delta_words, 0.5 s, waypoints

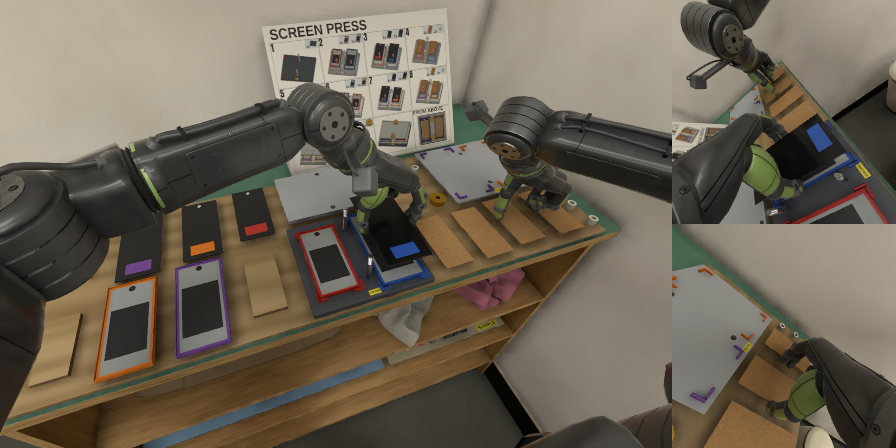R 335 422 446, 1 100 0, 94 -1 34, 61, tips 15 9 124, 23 85 126, 6 85 125, -10 40 67, -21 39 60. L 84 384 376, 0 100 0, -95 0 -32, 68, tips 15 -5 124, 24 -88 125, 6 -88 125, -10 -42 56, -22 -41 51. Base. Head -19 46. Camera 464, 0 72 69, 100 0 0

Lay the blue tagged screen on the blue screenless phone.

R left 1t500500500i500500500m500500500r500500500l500500500 L down 26 tipaway 0 close 15t501482499i500509500m500509499r500500500l501500500 B500500500
